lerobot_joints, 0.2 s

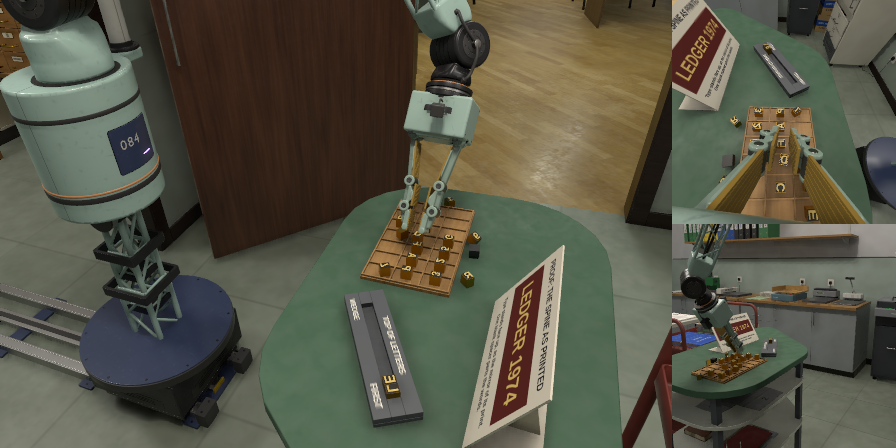R joints -9 62 88 -45 51 -38, 865 -54 83, -7 -57 -82, -99 13 -1, 21. Torso joints 249. Camera 1049 -858 647, -33 75 -57, 93 37 -6
{"j1.pos": -9.1, "j2.pos": 61.7, "j3.pos": 88.1, "j4.pos": -45.1, "j5.pos": 50.9, "j6.pos": -37.8, "grip.pos": 12, "t1.pos": 248.6}

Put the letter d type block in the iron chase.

{"j1.pos": -11.0, "j2.pos": 64.0, "j3.pos": 84.8, "j4.pos": -43.4, "j5.pos": 55.6, "j6.pos": -35.9, "grip.pos": 12, "t1.pos": 248.6}
